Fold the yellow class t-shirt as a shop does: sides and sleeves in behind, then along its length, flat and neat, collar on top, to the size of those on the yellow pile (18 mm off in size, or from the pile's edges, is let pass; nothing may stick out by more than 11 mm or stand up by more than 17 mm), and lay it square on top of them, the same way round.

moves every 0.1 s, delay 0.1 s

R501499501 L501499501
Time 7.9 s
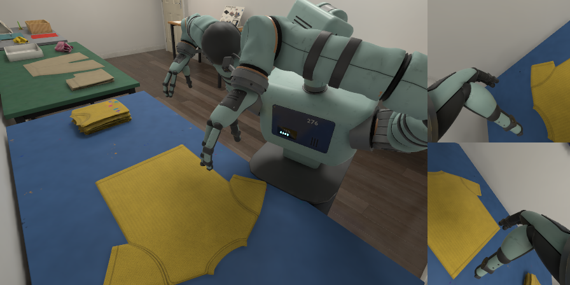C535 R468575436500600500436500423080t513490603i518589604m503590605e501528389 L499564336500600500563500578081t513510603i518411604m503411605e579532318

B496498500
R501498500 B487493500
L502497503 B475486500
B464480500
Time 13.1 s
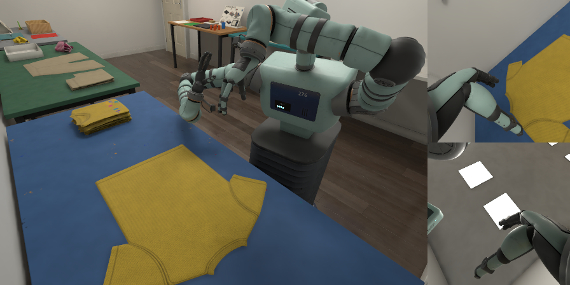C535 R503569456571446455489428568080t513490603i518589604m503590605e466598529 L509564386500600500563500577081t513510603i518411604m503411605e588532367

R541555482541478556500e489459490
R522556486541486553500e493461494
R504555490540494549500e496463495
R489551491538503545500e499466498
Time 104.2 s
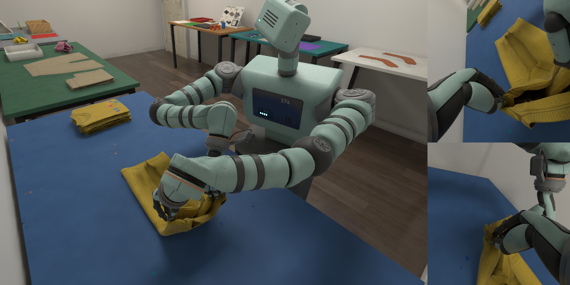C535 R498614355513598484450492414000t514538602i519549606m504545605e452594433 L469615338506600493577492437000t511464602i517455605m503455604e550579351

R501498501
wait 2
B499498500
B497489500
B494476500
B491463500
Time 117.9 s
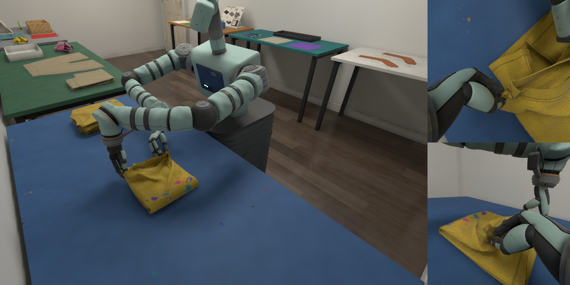C535 R450633421545568443443473422000t514539602i519549606m504545605e399598522 L421633396542573447561434457000t512463602i517455605m505455604e488583407

R497501506499500499500 L497500506499500499500
R497501506498500499500 L497500506498501499500
R497501506498500499500 L497501506498500499500
R496501507498500499500 L497501507499500499500
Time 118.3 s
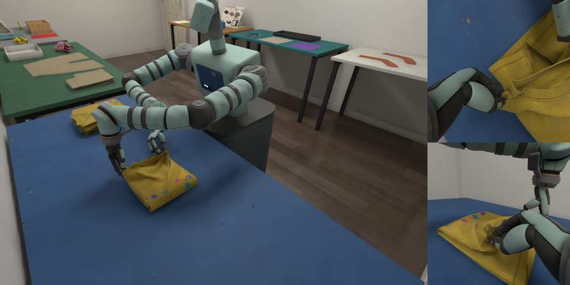C535 R449633423546567442443472423000t514539602i519549606m504545605e398600525 L420634398543572445560432458000t512463602i517455605m505455604e486583408

R497501506 L497500507499500499500
R498501505499500499500 L497500506498500499500
R498500505499500499500 L498500504
R498500504499500499500e498500504 L499500504
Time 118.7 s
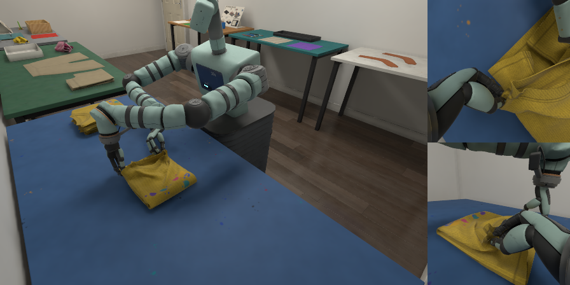C535 R447634425547565440443471423000t514539602i519549606m504545605e397603529 L418635400545570444559430460000t512463602i517455605m505455604e483584411

L500499503
R500499501
hold
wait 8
R502495500 L502495500
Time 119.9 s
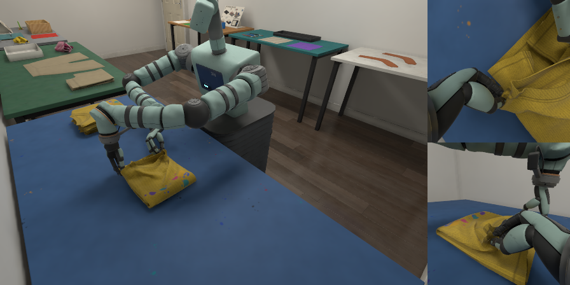C535 R447635426548564440442471424000t514539602i519549606m504545605e397603530 L418635401545570444559430460000t512463602i517455605m505455604e483584411

R503492499501500501500 L503492499501500500500
R503491498 L504491498502500501500
R504491497501500501500 L505490497502500502500
R504489496501500501500 L505489497502500502500
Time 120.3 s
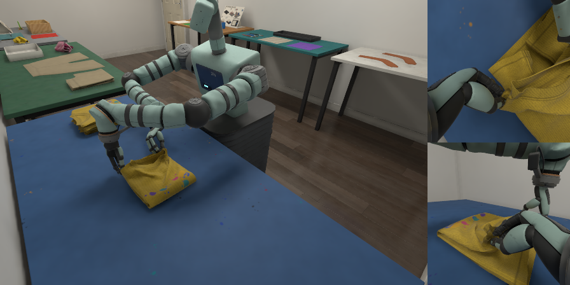C535 R448632425547565441443472423000t514539602i519549606m504545605e397600527 L419633400544571445560431458000t512463602i517455605m505455604e485582410

R504488496502500501500 L505488497502500502500
R504487496502500502500 L505487497502500502500
R505486496 L506486496502500502500
R506485495502499501500e501482490 L506486496503500502500
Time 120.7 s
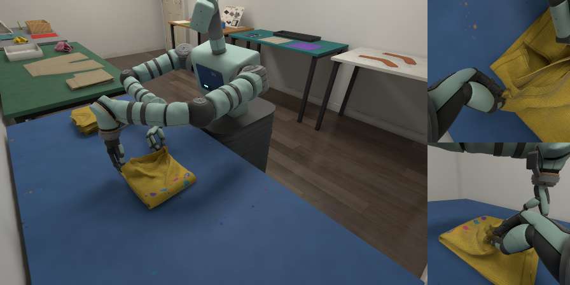C535 R449627423546568442443472422000t514539602i519549606m504545605e397595524 L420628398541574448562435456000t512463602i517455605m505455604e488580407

R506485495502499502500e502479488 L506485495503500502500m499508496
R507484494502500502500 L507483494503500502500
R507483493503500502500 L508482493503500503500
R508482492503500502500 L508482493504500503500
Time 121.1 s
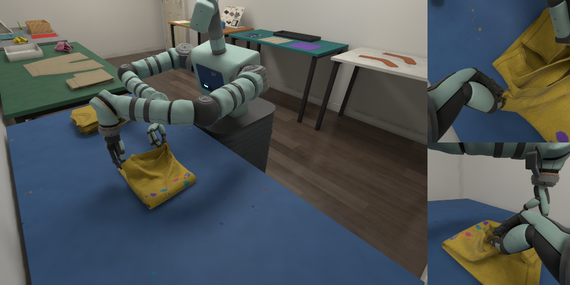C535 R451622420545570445444473421000t514539602i519549606m504545605e398588520 L422623395539578451563438453000t511463602i517455605m503455604e491578404

R508481492502500503500 L508482492504500503500
R508481493502500502500 L508481493503500503500
R507482493503500502500 L507482494503500502500
R506483495503500502500 L506483495503499502500
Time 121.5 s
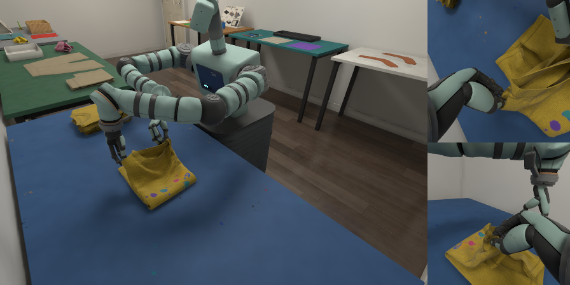C535 R455614416542575448445475420000t514539602i519549606m504545605e401577513 L426614391535582455566445450000t511463602i517455605m503455604e496574401

R505485497502500502500e506481493 L505485497503499503500
R503485497501500502500 L503486498503500502500
R503486498501500502500 L503486499503500502500
R503487499502500501500 L502487499502500502500
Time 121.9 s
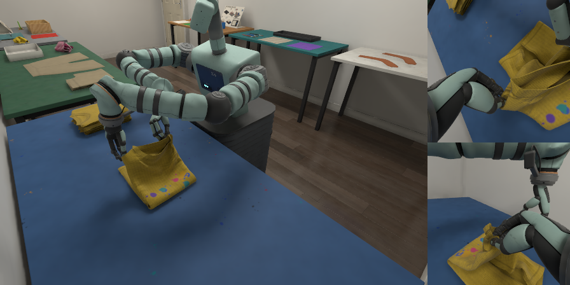C535 R456608414540577451446476419000t514539602i519549606m504545605e404569510 L427609390532586460568450447000t511463602i517455605m503455604e499572399

R502488499502500501500 L502488499502500502500
R502489499501500501500 L502489500502500502500
R502490500501500501500 L502490501502500502500
R501491500501500501500 L502490501
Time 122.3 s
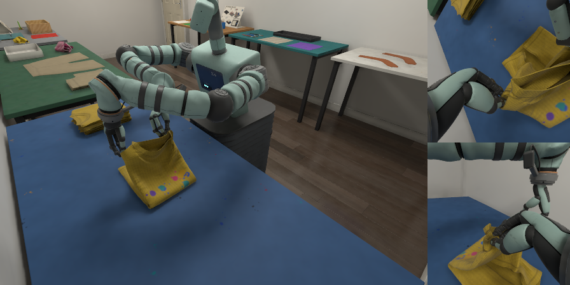C535 R457604413538579453446477419000t514539602i519549606m504545605e405564509 L428604389529588463570454446000t511463602i517455605m503455604e500571399

R501492501501500501500 L501491500501500501500
R501493501 L501493501502500501500
R500493501500500501500 L501494502
L501496501
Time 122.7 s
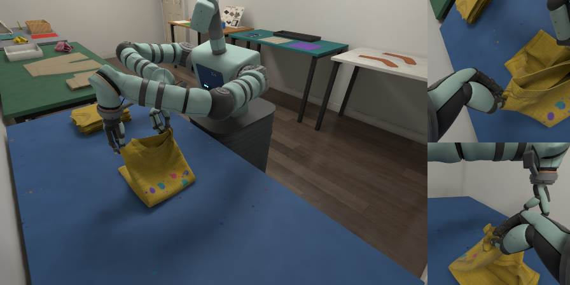C535 R457601413537580454447478418000t514539602i519549606m504545605e406562509 L428602389528589465571456444000t511463602i517455605m503455604e500569399

hold
L500498501500500501500
hold
L501498502500500500500
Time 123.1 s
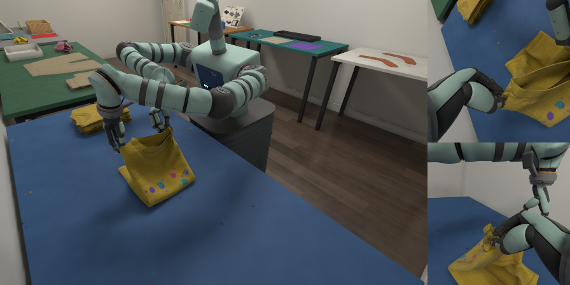C535 R457601413537581454447478418000t514539602i519549606m504545605e406562509 L428601389527590465571457444000t511463602i517455605m503455604e500569399

hold
hold
hold
hold
R500498502
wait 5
R504498499501500501500 L503498499502500501500
R507498496502500502500 L506498497504500503500
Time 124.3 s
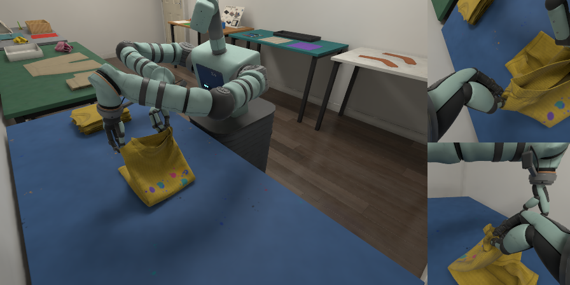C535 R457601413537581454447478418000t514539602i519549606m504545605e407561508 L428601389527590466571457444000t511463602i517455605m503455604e501570398

R509498493503500502500 L509498495505500505500
R511498492503500502500e513492489 L510498494506500505500
R512498491503500503500 L510498494506500505500
R511498491503500503500 L510497493507500505500
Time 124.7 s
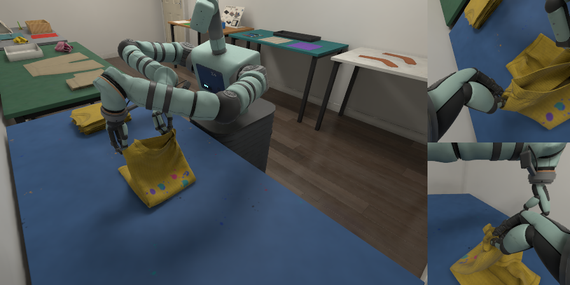C535 R461600409534584458447480417000t514539602i519549606m504545605e413557503 L431601386521594474574467441000t511463602i517455605m503455604e507572395

R511498492503500503500 L510498494507500505500
R510498492503500503500 L510498494506500505500
R509497493502500502500 L508498495505500505500
R507498495501500501500 L506498497504500504500
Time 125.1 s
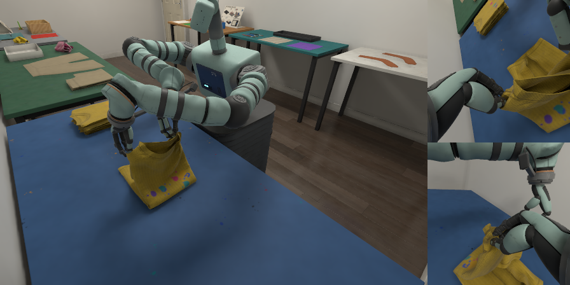C535 R466601405530588462448482416000t514539602i519549606m504545605e419556498 L435601383514598483576479438000t511463602i517455605m503455604e513574393

R504498499501500501500 L504498499
hold
R500498502 L500498502500500500500
hold
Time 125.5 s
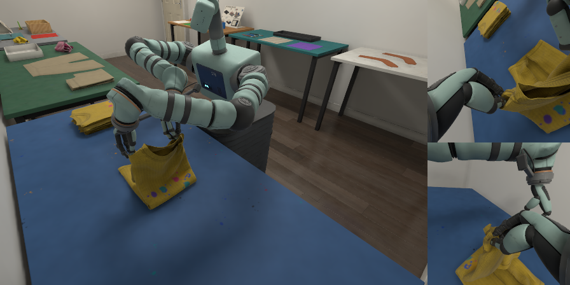C535 R467601403529588464449482416000t514539602i519549606m504545605e420555497 L436601382511598486576482438000t511463602i517455605m503455604e514575393

hold
hold
hold
B500505500
B500518500
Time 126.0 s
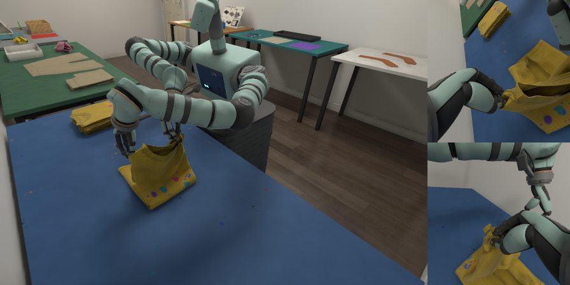C535 R467600403530588463449482416000t514539602i519549606m504545605e421555497 L436601382511598486576482438000t511463602i517455605m503455604e514575392

B499533500
B499545500
B499553500
B499556500
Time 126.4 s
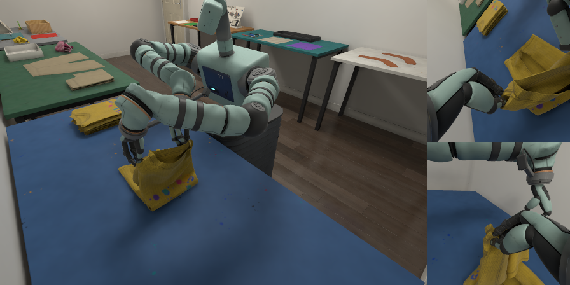C535 R480601389529588464449482416000t514539602i519549606m504545605e433555482 L449601367511598486576483438000t511463602i517455605m503455604e526575378

B499553500
B499544500
B500532500
B500518500
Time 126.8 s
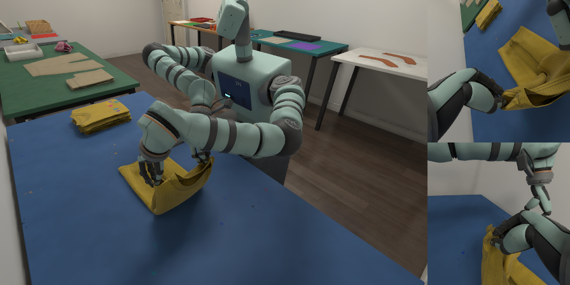C535 R493601373529589464449483416000t514539602i519549606m504545605e445555468 L462601351511598486576483437000t511463602i517455605m503455604e538574363

hold
hold
hold
hold
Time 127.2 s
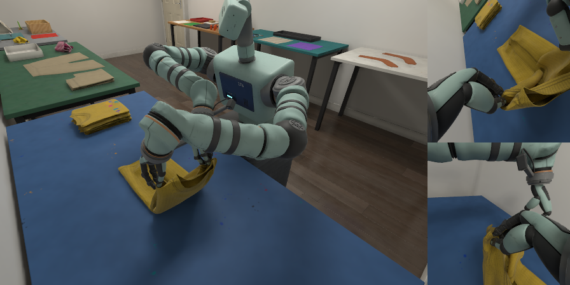C535 R492600373530588463448482416000t514539602i519549606m504545605e446555467 L461601352511598486576482437000t511463602i517455605m503455604e539574362

hold
hold
hold
hold
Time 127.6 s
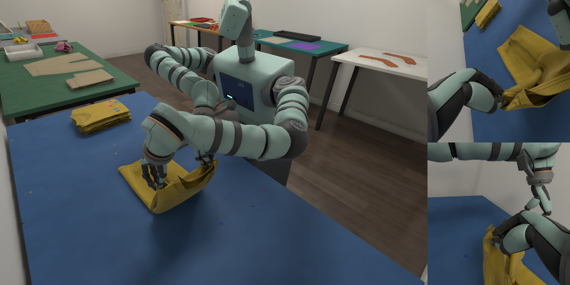C535 R493601372529588464449482416000t514539602i519549606m504545605e446555466 L462601350511598486576483437000t511463602i517455605m503455604e539575362

hold
hold
R501499501 L501499501
R500502502 L501502502
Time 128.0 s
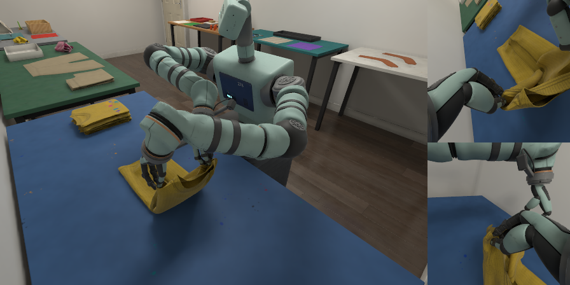C535 R493601372529588464449482416000t514539602i519549606m504545605e446555466 L462601351511598486576483437000t511463602i517455605m503455604e539575362

R499505503 L500505503
R499507504 L500507503499500499500
R499510504 L499509503
R499511504499500499500 L499511503
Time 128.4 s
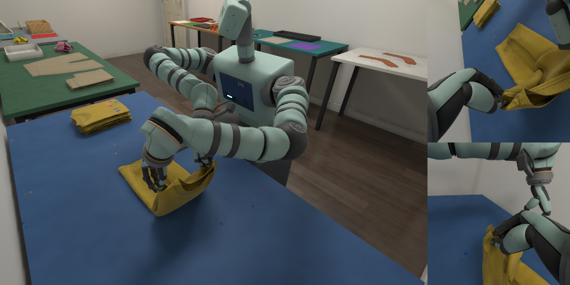C535 R492605373529588463449482416000t514539602i519549606m504545605e445558466 L462605351512598485576481438000t511463602i517455605m503455604e539577361

R499512504 L500512503499500500500
R499512504 L500511503
R500510503 L500509504499500500500
R499508503499501500500 L500508503
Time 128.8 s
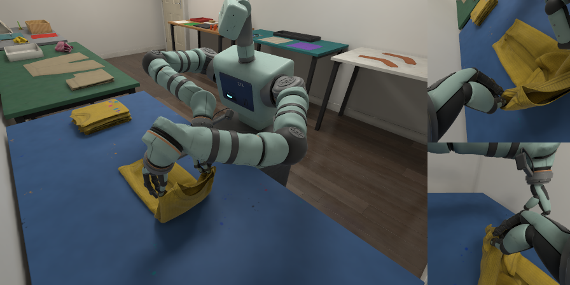C535 R492610374530588463448482416000t514539602i519549606m504545605e444562466 L462611352512598484576480438000t511463602i517455605m503455604e540580361

R499506503 L500506503500500499500
R500503503 L500503502
R500500502
hold
